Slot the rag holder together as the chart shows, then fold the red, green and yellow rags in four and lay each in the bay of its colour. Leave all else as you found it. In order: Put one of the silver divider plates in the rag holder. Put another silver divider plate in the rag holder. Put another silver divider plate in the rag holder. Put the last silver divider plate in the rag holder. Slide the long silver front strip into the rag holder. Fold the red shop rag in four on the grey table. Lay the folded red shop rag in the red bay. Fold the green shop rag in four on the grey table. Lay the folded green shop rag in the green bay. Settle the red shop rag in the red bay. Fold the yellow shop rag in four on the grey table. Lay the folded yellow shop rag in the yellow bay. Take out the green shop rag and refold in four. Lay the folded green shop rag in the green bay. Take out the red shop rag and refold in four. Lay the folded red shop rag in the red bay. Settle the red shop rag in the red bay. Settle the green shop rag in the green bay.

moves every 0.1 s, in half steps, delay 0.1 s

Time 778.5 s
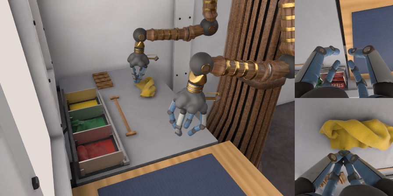C533 R483683597490599499438492422000t500491683i510500683m499509683r489499684e592612621 L536661446483598496583512446044t500532678i531500679m500468679r468500679e646609480

R501480502t500504496i495500496m501494497r507501496
Rt500503496i496500495m501496495r505501494
Rm501496495r505501494
Rt500505497r506501495
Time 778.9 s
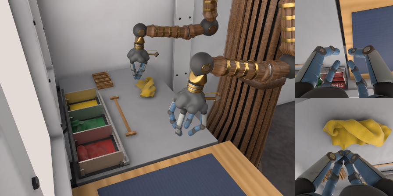C533 R483679597490599499438493422001t500489681i511500683m499511683r488499683e592612620 L536661446483598496583512446044t500532678i531500679m500468679r468500679e646609480

Rt500506497i491500495m501492495r509500495
Rt500507497m501491495r510500495
Rt500506497m500491495
Rt500505497i492499495r509500495
Ri493499496m500492496r508500496
Ri492500496r509500495
Ri491500496m500491495r510500495
Rt500505497
hold
Ri492500495r509501495
Rr510501495
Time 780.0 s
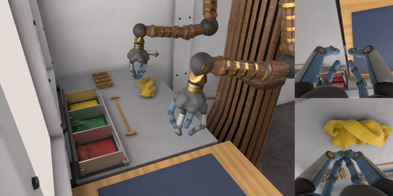C533 R483679597490599499438493422001t500491680i511501681m499511681r488501682e592612620 L536661446483598496583512446044t500532678i531500679m500468679r468500679e646609480

R501500502500498500500t500504497r509501495
R503502501500492500500t500500498i497500497m500496496r504501496
R503502501501484497500t500494499i504500498m500503497r497500497
R506506501502476496500t500492499i507501499m500506498r494500498
R506508501502468496500t500493500
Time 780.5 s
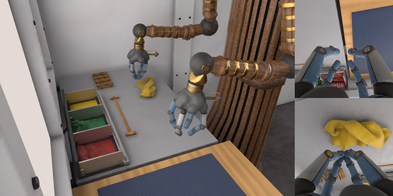C533 R484680597491600498445494417005t500488678i513501679m499513679r486500680e591612620 L536661446483598496583512446044t500532678i531500679m500468679r468500679e646609480

R506508501502466496500i504500500
R504508502502464496500t500499500r499500500
R506510501502464496500i500499500m501500500
R506510501503464493500t500501500
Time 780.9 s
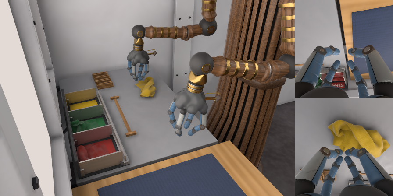C533 R485682597495600498469497405015t500482678i518502679m499517679r482500679e590612621 L536661446483598496583512446044t500532678i531500679m500468679r468500679e646609480

R507508503503466493500i499499500
R506510501502468496500r501500500
R506512501502472496500m500499500
R506516501501478497500i499499500
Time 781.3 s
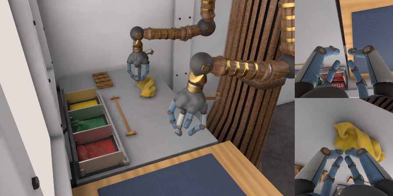C533 R486685597500600499494499400014t500483679i517501679m500517679r483500679e587613620 L536662446483598496583512446044t500532678i531500679m500468679r468500679e646609480

R503522501
R501526502
R500524500501500502500
R503520501
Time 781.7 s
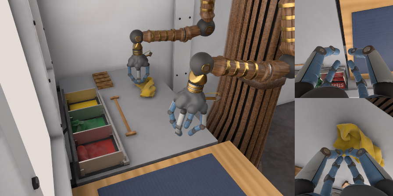C533 R486690597501600500501500400013t500483679i516500679m500516679r483500679e587613620 L536661446483598496583512446044t500532678i531500679m500468679r468500679e646609480

hold
Rt500497500i503500500m500504500r497500500
R506500501t500496501i504500500
R508500502t500494501i505500500m500505500r496500500
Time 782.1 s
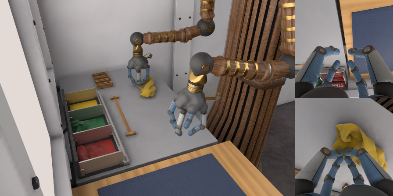C533 R486692597500600500502500400015t500482678i517500679m500517679r482500679e587613620 L536661446483598496583512446044t500532678i531500679m500468679r468500679e646609480

R510500500t500493501i505500500m500505500r495500500
R510500500t500493500i504500500
R511500502t500491500i506500500m500506500r494500500
R511500502
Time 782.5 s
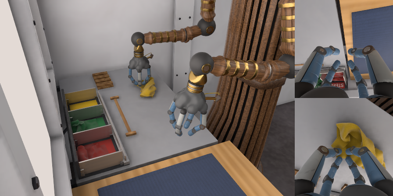C533 R488692597500600500501500400027t500475679i522500679m500522678r478500679e589612621 L536661446483598496583512446044t500532678i531500679m500468679r468500679e646609480

R510500500t500490500i507500500m500507500r493500500
R507500500
R508500502t500490500i507500500m500508500r493500500
R508498502
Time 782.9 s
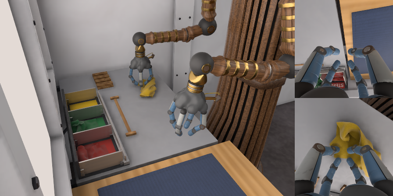C533 R490692597500600500502500400043t500466678i529500678m500529678r471500679e591612622 L536661446483598496583512446044t500532678i531500679m500468679r468500679e646609480

Rt500495501m500504501
R503496501t500499500i497500499m500498500r503500499
R501488502t500508498i489500496m500489496r511500496
R498480501t500514495i481500492m500482492r519500492
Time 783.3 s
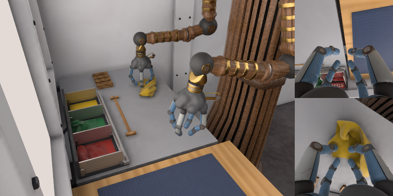C533 R491691597500600500502500400052t500460678i531500678m500532678r469500678e591612623 L536661446483598496583512446044t500532678i531500679m500468679r468500679e646609480

R488472501t500516494i480500490m500480490r520500490
R481472501i486500493m500486493
R480480499t500494505i514500507m500513507r486500507
R484488499t500490506i515500509m500514509r485500509
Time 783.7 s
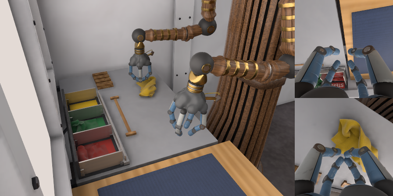C533 R488686597500600500501500400016t500477673i512500669m500513670r488500669e588612621 L536661446483598496583512446044t500532678i531500679m500468679r468500679e646609480

R494494502t500496502i508500504m500507504r492500504
R499498503t500500501i508500503m500507503r492500503
hold
hold
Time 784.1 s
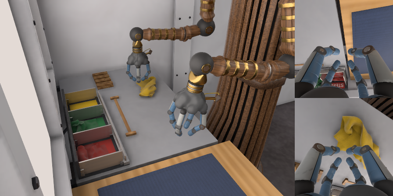C533 R486685597500600500502500400037t500470678i526500677m500526677r474500677e587613620 L536661446483598496583512446044t500532678i531500679m500468679r468500679e646609480

R501502504500506500500t500502501i498500501m500498501r502500501
R502504511500512500500t500501500i498500499m500498499r502500499
R502506518500520500500t500506498i491500496m500490496r510500496
R501510523500528500500t500501500i499500500m500499500r501500500
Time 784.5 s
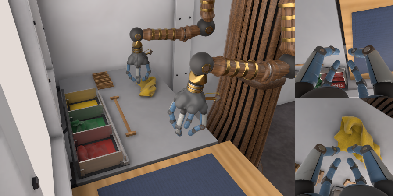C533 R486686599500600500495500400037t500471679i528500678m500527679r472500678e588613620 L536662446483598496583512446044t500532678i531500679m500468679r468500679e646609480

R502516521500524500500t500505498i493500497m500492497r507500497
R502522511500514500500t500500501i503500502m500503502r498500502
R502524506t500503499i497500499m500496499r503500499
R501520502t500507497i491500496m500491496r509500496
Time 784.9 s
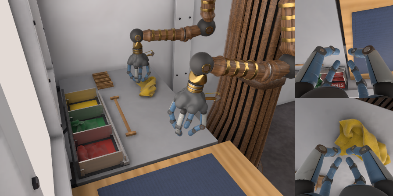C533 R486690602501600500480500402029t500474678i524500677m500523677r476500677e588613620 L536661446483598496583512446044t500532678i531500679m500468679r468500679e646609480

R500510500t500499501i502500501m500503501r498500501
hold
Ri507500504
hold
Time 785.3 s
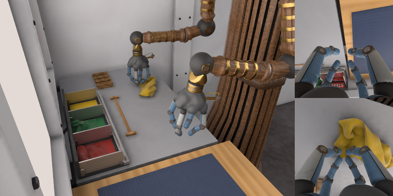C533 R486692602501600500481500402030t500474678i524500678m500524678r476500678e588613620 L536661446483598496583512446044t500532678i531500679m500468679r468500679e646609480

hold
Rt500502500i499500500m500499500r501500500
R501502502t500505500i496500500m500496500r504500500
Rt500505500i496500500
Rt500505500i496500501m500496501r504500501
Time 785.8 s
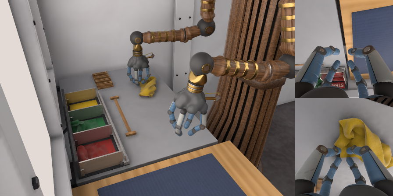C533 R486692602501600500481500402028t500477679i523500678m500524679r476500678e588613620 L536661446483598496583512446044t500532678i531500679m500468679r468500679e646609480

Rt500505500i496500501m500496501r504500501
Rt500505500i496500500m500495500r505500500
Rt500505500i495500500m500494499r506500499
Rt500505500i495500500m500493499r506500499
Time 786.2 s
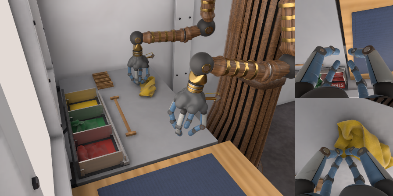C533 R486692602501600500481500402018t500483679i519500679m500520680r481500679e587613620 L536662446483598496583512446044t500532678i531500679m500468679r468500679e646609480

Rt500506500i495501500m501493499r505500500
Rt500506499i495501500m501494499r505500500
Rt500506499i495501500m501493499r505500500
Rt500506500i494500500m500493499r506500500
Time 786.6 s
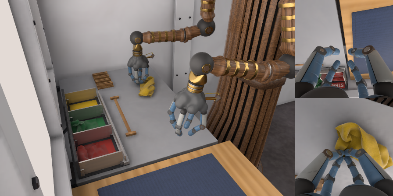C533 R486692602501600500481500402008t500488679i514500679m500516680r486500680e587613620 L536662446483598496583512446044t500532678i531500679m500468679r468500679e646609480

Rt500506499i499500499m500492498r507500499
Rt500508499m500496498r508500500
Rt500509499r510500500
Rr510500499
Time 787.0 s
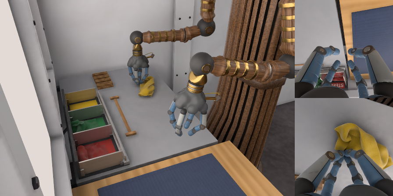C533 R486691602500600500481500402003t500491681i513500679m501513681r489500682e587613620 L536662446483598496583512446044t500532678i531500679m500468679r468500679e646609480

Rt500508495i493500497m499491496r509499494
R503508501t500510493i490500496m499488495r512499493
hold
hold
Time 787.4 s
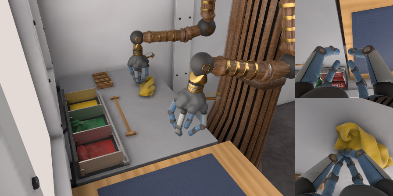C533 R486691602500600500480500402000t500491682i512500679m501511680r490501683e588613620 L536662446483598496583512446044t500532678i531500679m500468679r468500679e646609480

hold
hold
hold
R503506501
R503504501
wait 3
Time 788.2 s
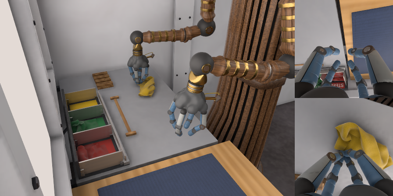C533 R486691602500600500481500402000t500491681i511500679m500511680r489501683e588613620 L536662446483598496583512446044t500532678i531500679m500468679r468500679e646609480

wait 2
R503502501t500511494i491500495m500488494r515499492
R503500501t500515491i485500491m500483490r521499488
R503494501t500518490i481500489m500479487r526499485
R503486501t500518490m499479487
R501474502i481500489
R501464502
R501456502
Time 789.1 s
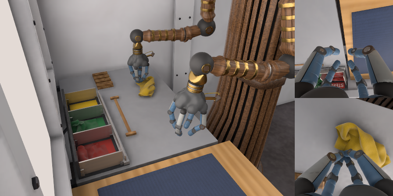C533 R486687602500600500481500402000t500492681i511500679m500510680r490501683e588613620 L536661446483598496583512446044t500532678i531500679m500468679r468500679e646609480

R501452502
R501462502
R503476501
Rt500509493i490500494m500488493r515499490
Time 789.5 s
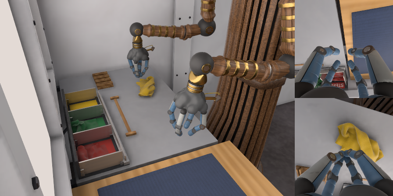C533 R486678602500600500481500402000t500492681i511500679m500510680r490501683e588613620 L536661446483598496583512446044t500532678i531500679m500468679r468500679e646609480

R500496500
Rt500507495i494500497m500492496r511499493
Rt500507496i495501497m500493496r509500494
R503500501t500506497i496501498m500494497
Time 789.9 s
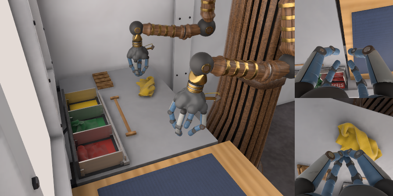C533 R486678602501600500481500402000t500490681i512499679m500510680r489500682e588613620 L536661446483598496583512446044t500532678i531500679m500468679r468500679e646609480

R504500502500504500500t500499498i502502499m500501498r501501496
R506502505500512500500t500486500i514502500m500515500r487501498
R510504510500520500500t500477499i522501501m500523501r478501499
R512506514500528500500t500480501i520500501m500521500r479500500e511498512
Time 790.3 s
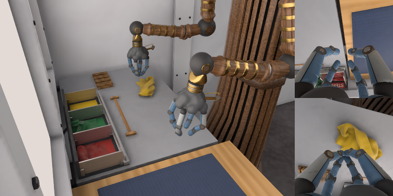C533 R487678603501600500474500403014t500483680i518501678m501517679r484501679e589612620 L536661446483598496583512446044t500532678i531500679m500468679r468500679e646609480

R514506517500532500500t500487499r486500500e512498511
R514506517500534500500
R514506517498534501500t500498499r498499500
R515506514498534501500i500499500m499500500
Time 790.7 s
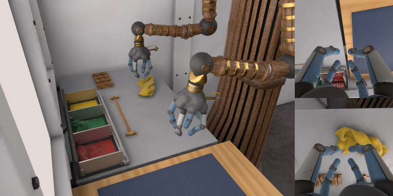C533 R489680606501600500451500413048t500466679i534501679m501534679r466501679e592612622 L536661446483598496583512446044t500532678i531500679m500468679r468500679e646609480

R513506515500532500500t500501500m499500500r500499500
R513506515502530499500
R511504512500524500500
R507502507500514500500
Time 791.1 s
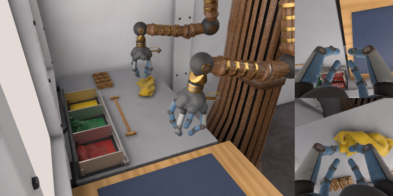C533 R492681609501600500432500427048t500466679i534500679m500534679r466500679e595612622 L536661446483598496583512446044t500532678i531500679m500468679r468500679e646609480

R505502504500506500500
hold
hold
R500498500
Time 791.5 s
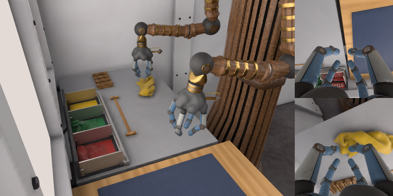C533 R492682610500600500429500430047t500467679i534500679m500534679r466500679e595611622 L536661446483598496583512446044t500532678i531500679m500468679r468500679e646609480

R500500500
R501508502
R503520501
R503532501
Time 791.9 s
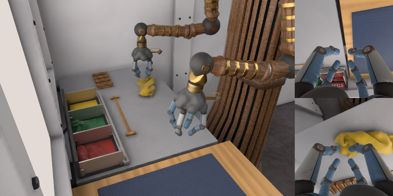C533 R492684610501600500429500430047t500467679i534500679m500534679r466500679e595612622 L536661446483598496583512446044t500532678i531500679m500468679r468500679e646609480

R503540501
R500534500
R500524500
R501512502
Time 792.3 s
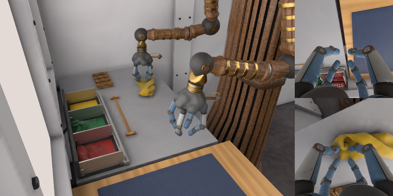C533 R492691610501600500429500430047t500467679i534500679m500534679r466500679e595612622 L536661446483598496583512446044t500532678i531500679m500468679r468500679e646609480

hold
hold
Rt500503500i496500500m500497500r504500500
Rt500506500i494500500m500495500r506500500
Rm500495500
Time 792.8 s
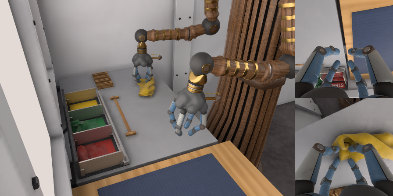C533 R492692610500600500429500430045t500468679i533500679m500533679r468500679e595612622 L536661446483598496583512446044t500532678i531500679m500468679r468500679e646609480

Rt500506500i494500500m500494500r506500500
Rt500506500i494500500m500494500r506500500
Rt500506500i494500500m500494500r506500500
Rt500506499i493500499m500494499r507500499
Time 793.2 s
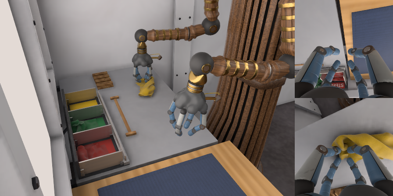C533 R492692610500600500429500430031t500476679i526500680m500526679r475500680e595612622 L536661446483598496583512446044t500532678i531500679m500468679r468500679e646609480

Rt500506499i493500499m500494499r507500499
Rt500505500i493500500m500494500r506500500
Rt500504500i494500500m500495500r505500500
Rt500504500i494500500m500495500r506500500
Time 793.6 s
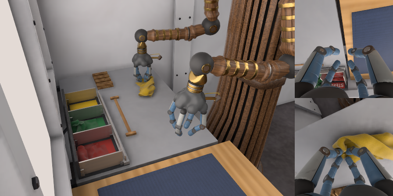C533 R492692610500600500429500430018t500482679i519500680m500520679r481500679e595612622 L536661446483598496583512446044t500532678i531500679m500468679r468500679e646609480

Rt500505500i493500499m500494499r506500499
Rt500505500i493500499m500494499r507500499
Rt500505500i492500499m500493499r507500499
Rt500506499i496500498m500493499r508500498
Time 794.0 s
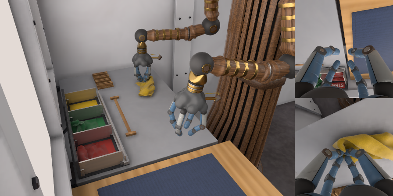C533 R492691610500600500429500430010t500486680i516500681m500516680r485500680e595612622 L536661446483598496583512446044t500532678i531500679m500468679r468500679e646609480

Rt500503499m500492499r503500498
Rt500505498i492500497m500495498r507500497
Rt500507496i487500494m500490494r511500494
Rt500508496i486500494
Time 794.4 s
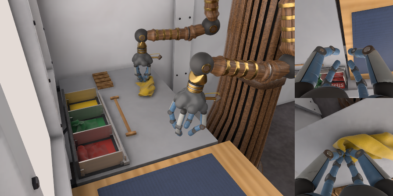C533 R492691610500600500429500430009t500487681i516500682m500515682r486500681e595612622 L536662446483598496583512446044t500532678i531500679m500468679r468500679e646609480

Rm499490494r511500495
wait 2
R503502501t500511494i483500491m499485492r513500493
R503500501t500515492i477500487m499479488r519500489
R503494501t500516491i475500486m499478487r520500488
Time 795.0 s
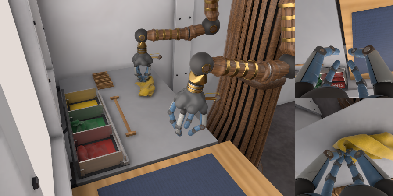C533 R492691610500600500429500430008t500488680i515501681m501515681r490499679e595612622 L536662446483598496583512446044t500532678i531500679m500468679r468500679e646609480

R503486501r519501488
R501474502m499478487
R500464500
R500456500
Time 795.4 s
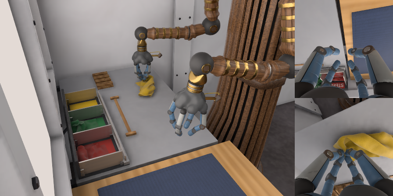C533 R492686610500600500429500430008t500488680i515501681m501515681r491499679e595612622 L536661446483598496583512446044t500532678i531500679m500468679r468500679e646609480

R503452501
R503462501
R501476502
hold
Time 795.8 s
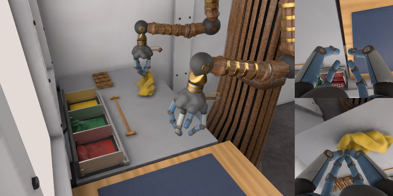C533 R492678610500600500429500430008t500488680i515501681m501515681r491499679e595611622 L536661446483598496583512446044t500532678i531500679m500468679r468500679e646609480

hold
hold
hold
R504486495
R504472488499498503500
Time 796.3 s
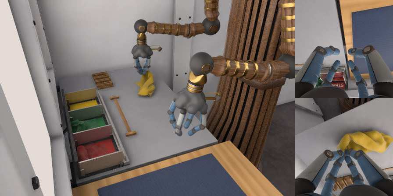C533 R492677610500600500429500430008t500488680i515501681m501515681r491499679e595612622 L536661446483598496583512446044t500532678i531500679m500468679r468500679e646609480

R504450478497494507500
R507430468497494509500
R510412462498492511500
R509404457498492511500
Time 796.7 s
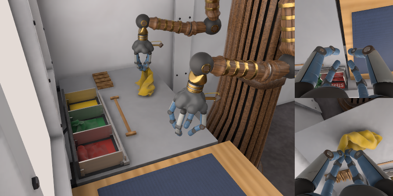C533 R493665604495600498432495427008t500488680i515501681m501515681r491499679e598611623 L536661446483598496583512446044t500532678i531500679m500468679r468500679e646609480

R508402456495492511500
R510402454495490511500
R511406449495490511500
R512410439496492512500
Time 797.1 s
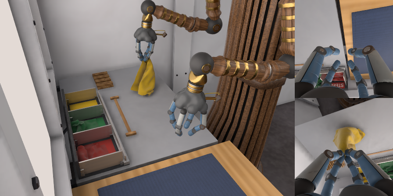C533 R495643594486599495438487423008t500488680i515501681m501515681r491499679e598611623 L536662446483598496583512446044t500532678i531500679m500468679r468500679e646609480

R512420429495492513500
R514428421493492512500
R515440412493492512500
R515450405493492512500
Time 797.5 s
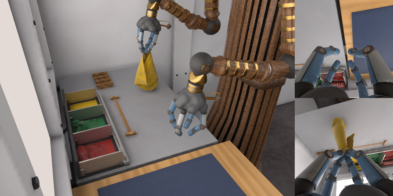C533 R497626577477597490444479420008t500488680i515501681m501515681r491499679e594612622 L536661446483598496583512446044t500532678i531500679m500468679r468500679e646609480

R516456402493492512500
R517460401492492513500
R517460401492492513500
R518460403491492511500
